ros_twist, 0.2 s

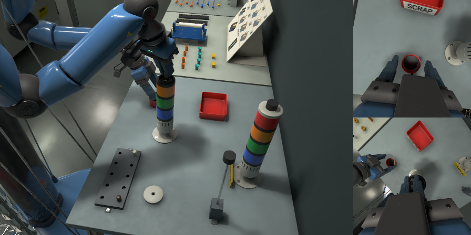R 467 81 1079, 21 32 -92, 84 -54 0, 11. L 407 227 886, 48 -2 -88, -4 -100 0, 68. Base. Camera 544 -560 1503, -5 72 -69, 100 9 2

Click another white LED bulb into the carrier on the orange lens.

right_twist: {linear: {x: 0.002, y: 0.001, z: -0.034}, angular: {x: 0.00, y: 0.00, z: 0.00}}
right_gripper: {position: 0.000}
left_twist: {linear: {x: 0.000, y: 0.000, z: 0.000}, angular: {x: 0.00, y: 0.00, z: 0.00}}
left_gripper: {position: 0.068}
cmd_vel: {linear: {x: 0.000, y: 0.000}, angular: {z: 0.00}}
